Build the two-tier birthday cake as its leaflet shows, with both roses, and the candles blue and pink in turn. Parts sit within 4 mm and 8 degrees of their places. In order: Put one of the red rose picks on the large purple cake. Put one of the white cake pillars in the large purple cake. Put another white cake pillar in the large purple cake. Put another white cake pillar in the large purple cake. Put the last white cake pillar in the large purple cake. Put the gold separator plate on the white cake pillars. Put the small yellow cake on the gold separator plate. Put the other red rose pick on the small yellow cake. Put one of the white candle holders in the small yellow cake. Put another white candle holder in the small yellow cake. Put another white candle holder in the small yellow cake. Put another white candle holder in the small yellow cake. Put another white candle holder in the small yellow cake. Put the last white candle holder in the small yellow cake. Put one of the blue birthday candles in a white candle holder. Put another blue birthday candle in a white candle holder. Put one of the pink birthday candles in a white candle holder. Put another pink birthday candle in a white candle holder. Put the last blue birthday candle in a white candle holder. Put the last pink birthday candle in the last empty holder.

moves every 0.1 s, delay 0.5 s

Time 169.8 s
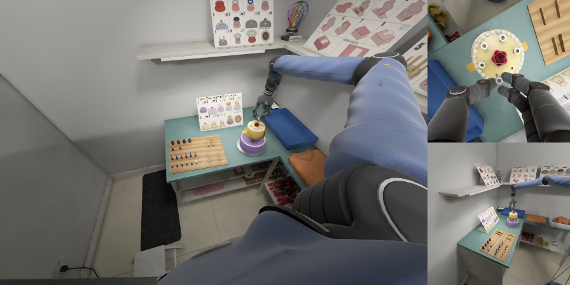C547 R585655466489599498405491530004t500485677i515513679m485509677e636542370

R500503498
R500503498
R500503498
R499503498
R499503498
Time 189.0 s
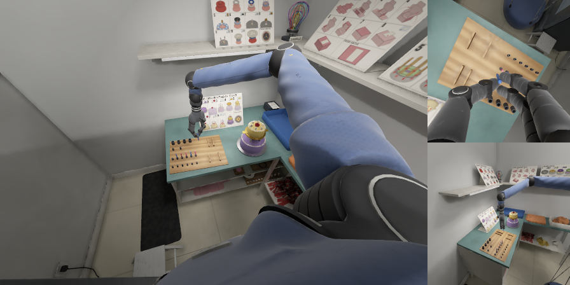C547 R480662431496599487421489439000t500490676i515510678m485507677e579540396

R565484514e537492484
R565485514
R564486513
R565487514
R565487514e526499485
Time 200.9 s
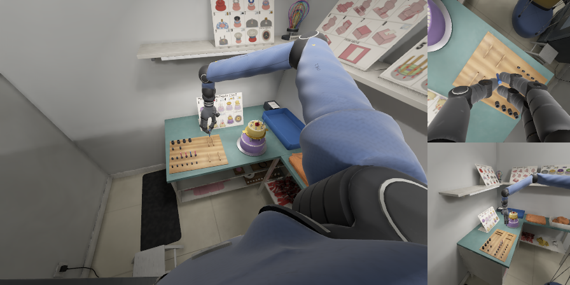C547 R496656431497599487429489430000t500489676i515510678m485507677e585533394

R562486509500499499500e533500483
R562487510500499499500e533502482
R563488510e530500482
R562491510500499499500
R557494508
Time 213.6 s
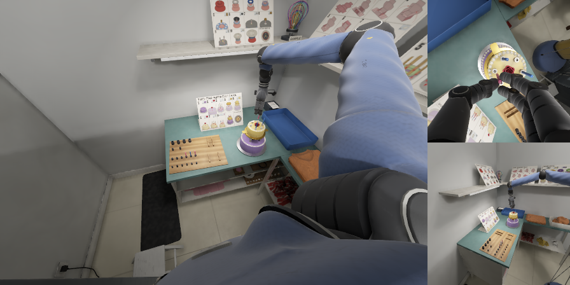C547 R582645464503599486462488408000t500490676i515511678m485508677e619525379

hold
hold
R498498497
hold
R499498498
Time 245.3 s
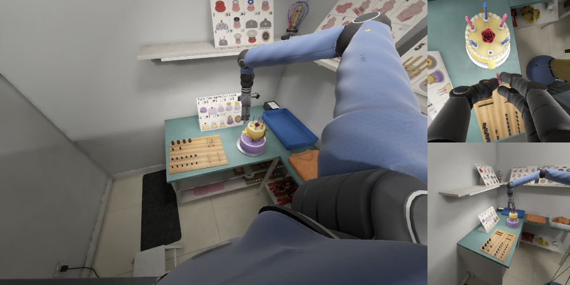C547 R557644449507599488496489401000t500490677i515510679m485508677e616520380

hold
hold
hold
R499498498
hold
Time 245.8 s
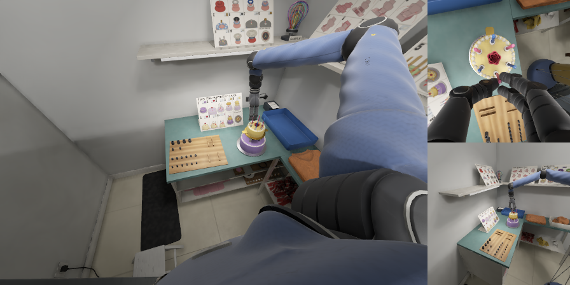C547 R568648452508599488496489401000t500490677i515510679m485508677e619523378

R498498498
hold
hold
hold
hold
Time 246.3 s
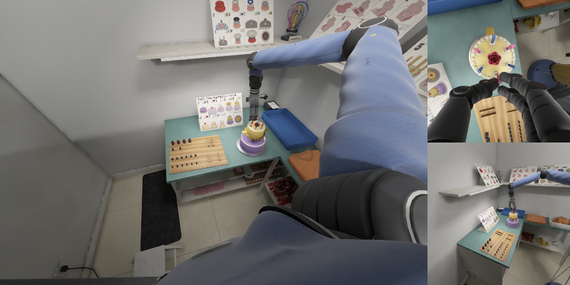C547 R568648452508599489496489401000t500490677i515510679m485508677e619523378

R500500499501500501500
R500501499
R500502498
R499501499
R499501499
R499501498
R499501498
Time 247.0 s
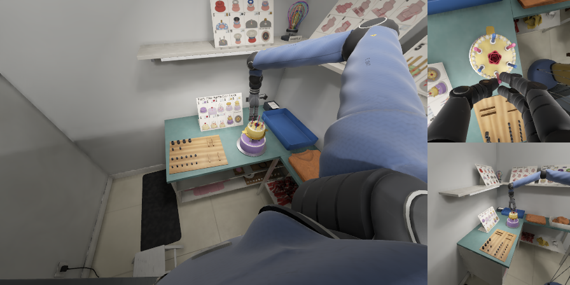C547 R568648453507599489496490401000t500490677i515510679m485508677e620523378

R500501498
R500502498
R500503498
R499504498
R499502498
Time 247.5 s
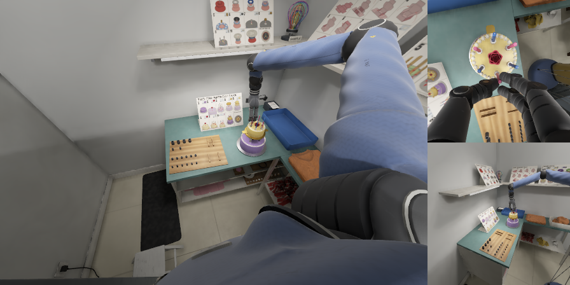C547 R568650453507599489496490401000t500490677i515510679m485508677e620524378

hold
hold
Rt500502499i500496499
Rt500501500i500499500
Rt500499500i500501500m500501500
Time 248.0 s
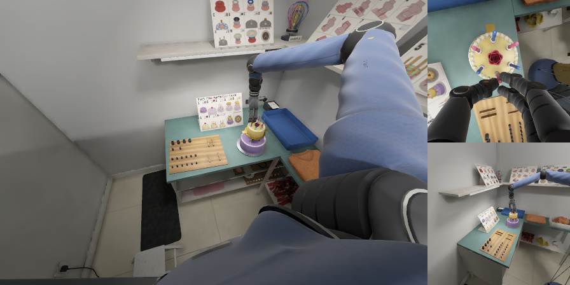C547 R568652453507599489496490401000t500490677i515510679m485508677e620525379

R500497499t500498500i500502500m500503500
R500496499t500497499i500503499m500504500
R499494498t500496499i500504499m500505500
R499487498t500488500i500511500m500513501
R499477498t500481500i500518500m500520501
R498464498501500501500t500477500i500524500m500522501e504489495
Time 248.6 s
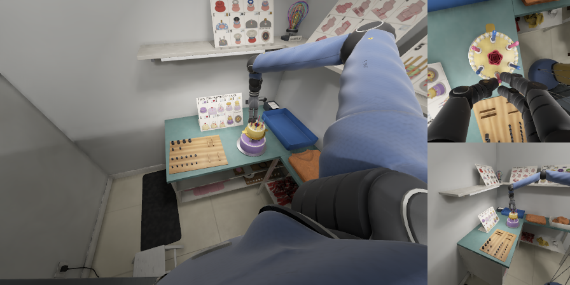C547 R568652453507599489496490401000t500489677i515511679m485508677e620525379

R496455496502500502500t500474500i500526500m500524501e509485491
R493452495506500504500t500478500i500522499m500523500e518486485
R491455494508500505500m500516500
R492467494506501504500
R493477495
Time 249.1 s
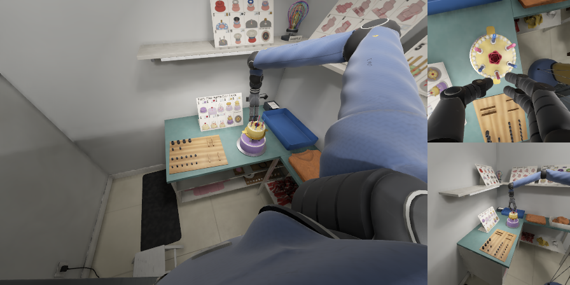C547 R568646453507599490496490401029t500473677i515525679m485525678e621523378

R495489498500500501500i500501500
R496495499
R499498498500500500500
hold
R500498497
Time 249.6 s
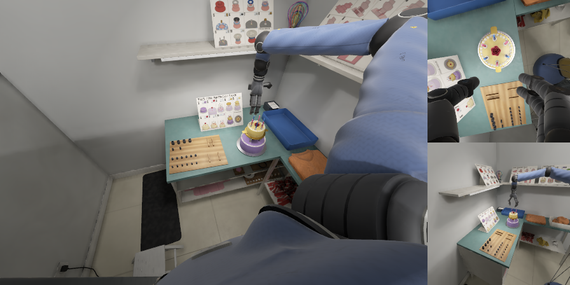C547 R564625451500600500495500400079t500448677i515550678m485550678e631517370

hold
hold
hold
hold
hold
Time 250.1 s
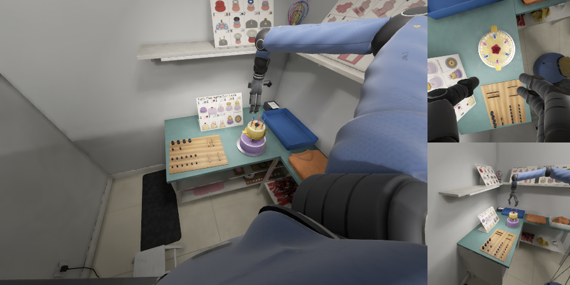C547 R563623451500600500496500400080t500448677i515551678m485550678e632517369

hold
hold
hold
hold
hold
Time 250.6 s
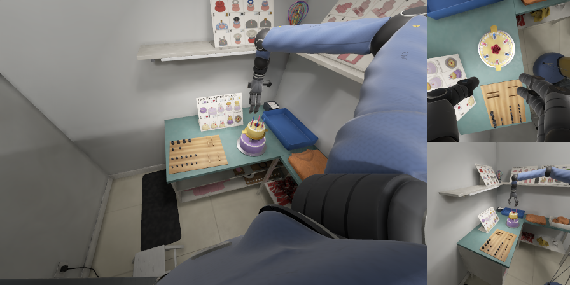C547 R563623451500600500496500400080t500448677i515551678m485550678e632517369

hold
hold
hold
hold
hold
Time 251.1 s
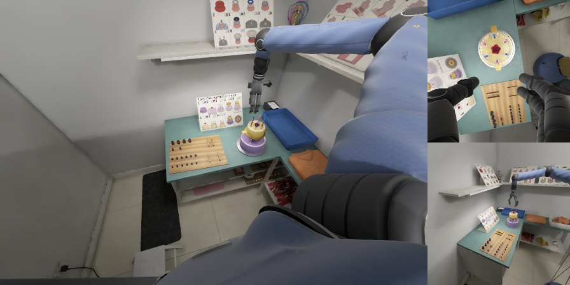C547 R563623451500600500496500400080t500448677i515551678m485550678e632517369

done
